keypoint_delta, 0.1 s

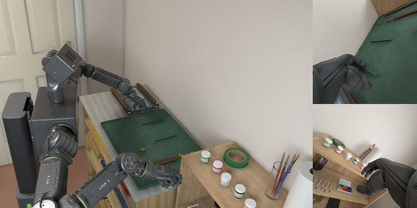R 102 841 826, 42 91 4, 90 -42 10, 29, tips 13 19 105, 20 60 105, 5 60 105, -8 34 55, -18 32 50. L -44 1071 1638, -1 100 0, -100 -1 8, 28, tips 12 -19 104, 21 -60 106, 5 -60 105, -8 -34 55, -18 -32 50. Base. Camera 2000, 3 52 85, 100 -6 0

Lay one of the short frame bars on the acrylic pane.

R500500500496502499504498500t500500500i500500500m500500500r500501499l500500499 L544500421497500508502499488t500500500i500500500m500500500r500500500l500500499 B500500500
